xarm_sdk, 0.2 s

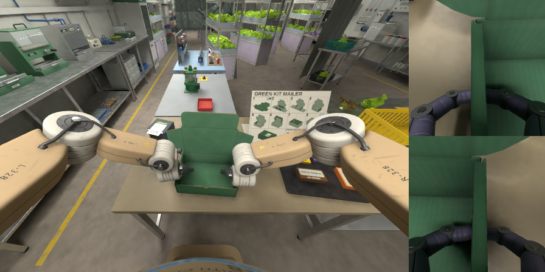R 451 -139 11, 55 -8 -83, -10 -99 3, 4, tips 0 -12 128, 0 9 130. L 469 111 11, 55 -2 -83, -6 -100 -2, 4, tips 0 13 130, 0 -7 131. Base. Head 0 44. Camera 98 1 597, 72 0 -70, 0 -100 0
right.set_servo_cartesian([450.8, -138.7, 10.9, 178.0, -33.8, -4.4])
right.set_gripper_position(29)
right.move_thumb(0.0, -12.0, 128.3)
right.move_index(0.0, 9.0, 129.8)
left.set_servo_cartesian([468.6, 110.5, 10.5, -178.8, -33.6, -4.0])
left.set_gripper_position(25)
left.move_thumb(0.0, 13.2, 129.7)
left.move_index(0.0, -7.1, 131.2)
base.move(0.0, 0.0, 0.0)
head.move(0.0, 44.1)

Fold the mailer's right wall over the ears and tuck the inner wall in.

right.set_servo_cartesian([450.6, -137.5, -5.0, 178.1, -36.3, -4.2])
right.set_gripper_position(3)
right.move_thumb(0.0, -7.9, 126.3)
right.move_index(0.0, -2.0, 124.8)
left.set_servo_cartesian([467.5, 108.7, 2.7, -178.7, -35.4, -4.1])
left.set_gripper_position(0)
left.move_thumb(0.0, 1.9, 122.5)
left.move_index(0.0, 12.9, 116.6)
base.move(0.2, -0.1, 0.0)
head.move(-0.1, 44.0)
